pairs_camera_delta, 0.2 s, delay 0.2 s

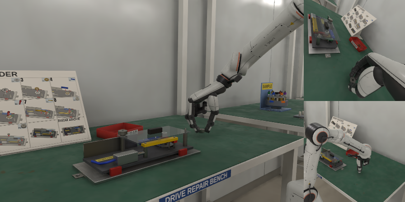R 201 107 986, -1 99 11, -98 -3 20, 18, tips 21 44 176, 34 84 178, 9 84 178, -14 58 84, -30 58 75. Camera 259, 0 -99 -12

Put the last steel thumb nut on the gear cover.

position x=-3 y=-62 z=-15 rotation rx=+0.0 ry=+1.3 rz=+0.2 grip=-15 thumb thumb_x=+2 thumb_y=+19 thumb_z=-6 index index_x=-2 index_y=-10 index_z=-3 middle middle_x=-1 middle_y=-10 middle_z=-4 ring ring_x=+0 ring_y=+1 ring_z=-3 little little_x=+0 little_y=+1 little_z=-3
